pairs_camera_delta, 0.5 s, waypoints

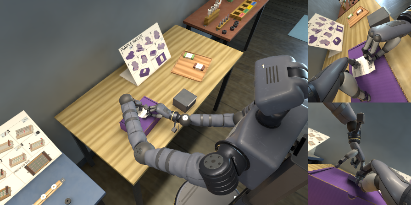R -32 68 1304, -78 21 59, -49 -78 -38, 0, tips 15 42 124, 24 53 125, 6 53 125, -10 43 56, -22 42 50. L -104 74 1300, -5 74 67, -33 62 -71, 89, tips 15 6 124, 23 -99 126, 7 -97 125, -10 -40 66, -21 -39 60. Base. Camera 1161, 0 -63 -78

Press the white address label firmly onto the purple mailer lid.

R: position x=-1 y=+0 z=+0 rotation rx=+0.4 ry=-0.2 rz=+0.1 thumb thumb_x=+2 thumb_y=+10 thumb_z=-3 index index_x=-1 index_y=-6 index_z=-2 middle middle_x=+0 middle_y=-6 middle_z=-4 ring ring_x=+0 ring_y=+0 ring_z=+0 little little_x=+0 little_y=+0 little_z=+0 | L: position x=+0 y=+7 z=+6 rotation rx=-0.5 ry=+0.2 rz=+0.0 grip=+1 thumb thumb_x=+0 thumb_y=+0 thumb_z=+1 index index_x=+1 index_y=-1 index_z=-1 middle middle_x=+0 middle_y=-4 middle_z=+1 ring ring_x=+0 ring_y=-1 ring_z=+0 little little_x=+0 little_y=+0 little_z=+0 | base forward=+0 left=+0 turn_left=+0.1
